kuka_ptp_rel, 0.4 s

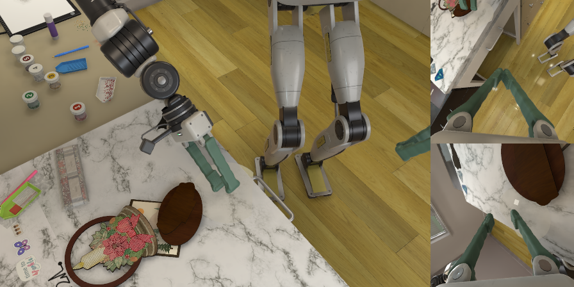R joints 30 87 -29 127 -19 -11 -19, 501 -369 58, 56 45 -70, -55 -43 -72, 41. L joints 123 29 -100 108 -46 10 -142, 507 -3 125, -10 -60 -80, -75 57 -33, 0. Torso joints 350. Camera 965 -436 801, -61 7 -79, 11 99 0

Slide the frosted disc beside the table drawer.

R: PTP_REL {A1 -0.04, A2 -1.47, A3 -0.27, A4 -1.15, A5 -0.49, A6 0.28, A7 -1.69}
L: PTP_REL {A1 -0.43, A2 0.38, A3 -0.01, A4 -0.01, A5 0.49, A6 -0.20, A7 -0.37}
